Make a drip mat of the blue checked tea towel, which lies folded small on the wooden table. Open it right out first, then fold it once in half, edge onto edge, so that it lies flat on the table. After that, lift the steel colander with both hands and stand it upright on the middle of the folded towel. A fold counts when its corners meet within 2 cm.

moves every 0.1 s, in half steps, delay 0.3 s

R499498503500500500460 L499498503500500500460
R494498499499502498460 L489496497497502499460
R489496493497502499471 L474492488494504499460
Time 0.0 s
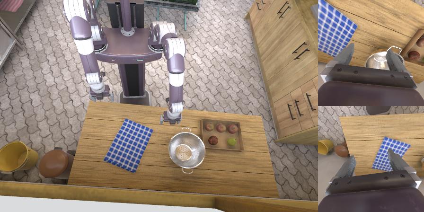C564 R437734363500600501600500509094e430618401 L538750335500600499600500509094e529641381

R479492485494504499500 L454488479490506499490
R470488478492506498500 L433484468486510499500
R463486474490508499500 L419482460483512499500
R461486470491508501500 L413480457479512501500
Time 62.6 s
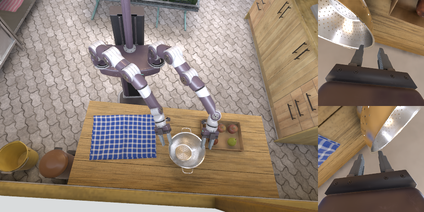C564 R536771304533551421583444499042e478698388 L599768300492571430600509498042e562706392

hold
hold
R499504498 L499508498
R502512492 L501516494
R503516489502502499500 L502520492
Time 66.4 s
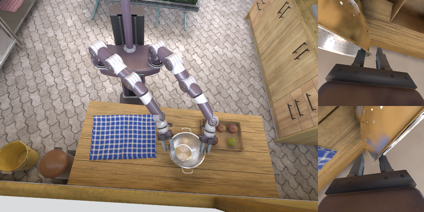C564 R541779297533551421583444499037e479714385 L599779294492570429600509498028e563719388

R497498502500500500495 L498496504499500498495
hold
R493500504500500500495 L498496504500500500495
hold
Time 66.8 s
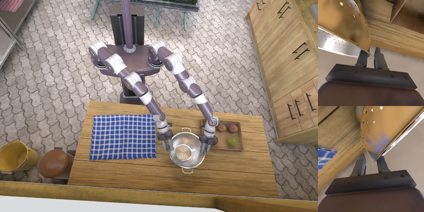C564 R541779297534551421583444499027e479714386 L599779294492570429600509498018e563719388

R493504504500500500495 L500498504500500500496
hold
R492508502501500502495 L502498503499500498496
hold
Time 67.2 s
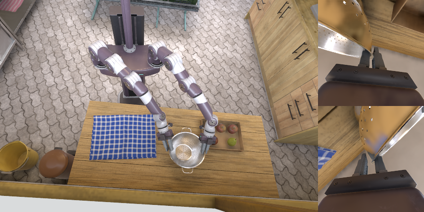C564 R541778297534551421582443499020e479714386 L599779294492570429600509498012e563719388

R492510502501500502495
hold
R493510504500498500495
R493510504500498500504
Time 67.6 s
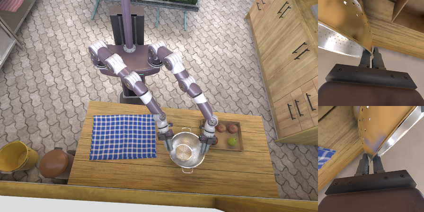C564 R541778297533551421582443498016e479714386 L598778294492570429600509498012e562719388

R494510501 L505502504502500499500
L505502504
hold
hold
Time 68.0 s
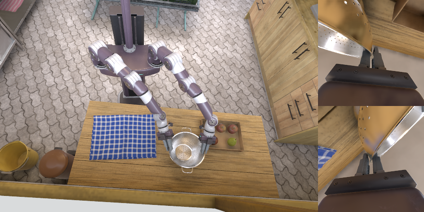C564 R541778297533551421582443497015e479713386 L598778294492570429600509498012e562719388

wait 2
R494504501 L505494504
R494490501 L505480504
R497476502498498501504 L504464502
R496458500497498499504 L502452503
R490452506499500498504 L490450506
